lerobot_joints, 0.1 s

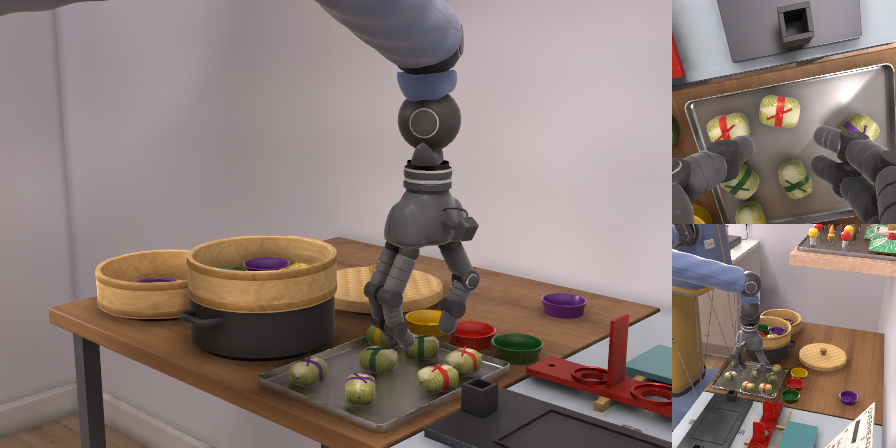R joints 116 69 -130 108 -73 4 -47, 645 -550 85, -1 1 -100, -99 10 1, 54, tips 0 -39 176, 15 37 178, -15 37 178. Torso joints 669. Base. Camera -120 -1376 471, 59 78 -22, 80 -60 -1
{"j1.pos": 115.8, "j2.pos": 68.8, "j3.pos": -129.6, "j4.pos": 108.2, "j5.pos": -72.7, "j6.pos": 4.2, "j7.pos": -47.4, "grip.pos": 35, "thumb_x.pos": 0.0, "thumb_y.pos": -39.2, "thumb_z.pos": 176.4, "index_x.pos": 15.2, "index_y.pos": 37.0, "index_z.pos": 177.8, "middle_x.pos": -15.2, "middle_y.pos": 37.2, "middle_z.pos": 178.0, "t1.pos": 668.6, "forward.pos": 0.0, "left.pos": 0.0, "turn_left.pos": 0.0}

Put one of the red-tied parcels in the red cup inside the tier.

{"j1.pos": 114.8, "j2.pos": 69.6, "j3.pos": -129.6, "j4.pos": 106.9, "j5.pos": -72.1, "j6.pos": 3.0, "j7.pos": -45.9, "grip.pos": 35, "thumb_x.pos": 0.0, "thumb_y.pos": -38.8, "thumb_z.pos": 176.3, "index_x.pos": 15.2, "index_y.pos": 37.2, "index_z.pos": 177.8, "middle_x.pos": -15.2, "middle_y.pos": 37.3, "middle_z.pos": 178.0, "t1.pos": 668.6, "forward.pos": 0.0, "left.pos": 0.0, "turn_left.pos": 0.0}
